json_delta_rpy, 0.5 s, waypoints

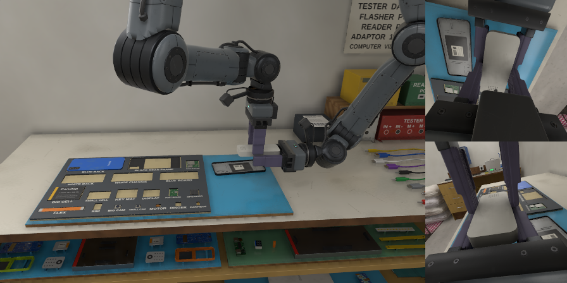R 165 -7 100, 37 93 1, 93 -37 0, 49. L 166 -5 132, 0 0 -100, -93 37 0, 45. Base. Camera -499 472 499, 81 -42 -40, -46 -89 1

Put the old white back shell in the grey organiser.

{"right": {"position": {"x": 0.2, "y": 0.0, "z": -0.7}, "grip": 0.37}, "left": {"position": {"x": -0.1, "y": 0.4, "z": 9.8}, "rotation": {"roll": -0.1, "pitch": 0.0, "yaw": 0.0}, "grip": 0.40}}
